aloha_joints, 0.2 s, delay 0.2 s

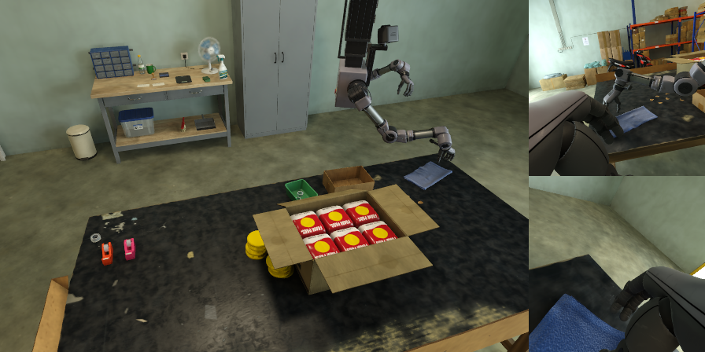R joints 39 5 66 34 -81 -46, 649 -219 98, -2 6 -100, 68 73 3, 44, tips 15 17 124, 23 76 125, 5 76 125, -13 77 122, -34 77 109. L joints 21 58 125 112 -80 0, 401 240 357, -28 -44 -85, -59 78 -21, 48, tips 15 -15 124, 23 -78 125, 5 -78 125, -14 -78 122, -35 -79 110. Torso joints 649. Base. Camera -168 -2320 1340, -14 80 -59, 98 18 0
[0.366, 1.012, 2.181, 1.954, -1.403, -0.005, 0.49, 0.015, -0.015, 0.124, 0.023, -0.078, 0.125, 0.005, -0.078, 0.125, -0.014, -0.078, 0.122, -0.035, -0.079, 0.110, 0.686, 0.082, 1.155, 0.602, -1.416, -0.804, 0.45, 0.015, 0.017, 0.124, 0.023, 0.076, 0.125, 0.005, 0.076, 0.125, -0.013, 0.077, 0.122, -0.034, 0.077, 0.109, 0.649, 0.000, 0.000, 0.000]

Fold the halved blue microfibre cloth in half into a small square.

[0.367, 1.011, 2.181, 1.954, -1.404, -0.004, 0.49, 0.015, -0.015, 0.124, 0.023, -0.078, 0.125, 0.005, -0.078, 0.125, -0.014, -0.078, 0.122, -0.035, -0.079, 0.110, 0.689, 0.059, 1.048, 0.593, -1.319, -0.857, 0.45, 0.015, 0.018, 0.124, 0.023, 0.076, 0.125, 0.005, 0.076, 0.125, -0.014, 0.076, 0.121, -0.035, 0.077, 0.109, 0.649, 0.000, 0.000, 0.000]
